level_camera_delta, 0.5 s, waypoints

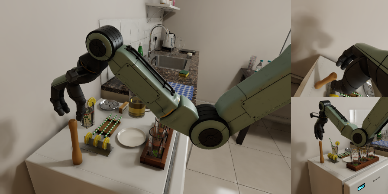R -208 306 454, 0 100 0, -89 0 45, 46, tips 20 23 149, 30 89 150, 8 89 150, -13 49 79. Camera 527, 4 45 89, 100 -9 0

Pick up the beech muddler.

R500544500500500500501t500500500i500500500m500500500r500500500
